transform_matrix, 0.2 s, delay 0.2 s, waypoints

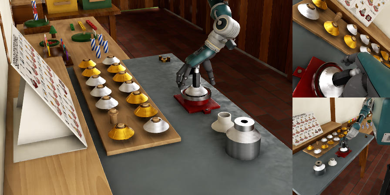R 298 -360 73, -3 -3 -100, 78 -62 0, 96, tips 15 -12 123, 24 106 124, 6 106 125, -10 41 66, -21 40 59. Base. Camera 1335 397 615, -65 -63 -42, -68 73 -4
matrix: 0.621 0.783 -0.027 0.298 0.783 -0.622 -0.027 -0.360 -0.038 -0.004 -0.999 0.073; gripper: 0.096; thumb: 0.015 -0.012 0.123; index: 0.024 0.106 0.124; middle: 0.006 0.106 0.125; ring: -0.010 0.041 0.066; little: -0.021 0.040 0.059
base: 0.000 0.000 0.000

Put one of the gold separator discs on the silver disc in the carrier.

matrix: 0.621 0.783 -0.026 0.298 0.783 -0.622 -0.027 -0.360 -0.038 -0.004 -0.999 0.098; little: -0.021 0.040 0.058
